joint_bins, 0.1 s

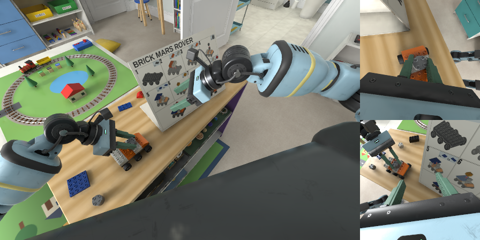R joints 98 55 -78 118 -96 45 -6, 502 -112 189, 30 67 -68, 91 -41 -1, 73. L joints 64 37 -49 107 -100 72 -41, 455 76 70, -2 -66 -75, -100 1 1, 31. Torso joints 410. Base. Camera 177 -22 545, 55 -17 -82, -30 -95 0

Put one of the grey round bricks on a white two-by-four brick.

128 128 128 128 128 128 128 170 128 128 128 128 128 128 128 0 128 128 128 128
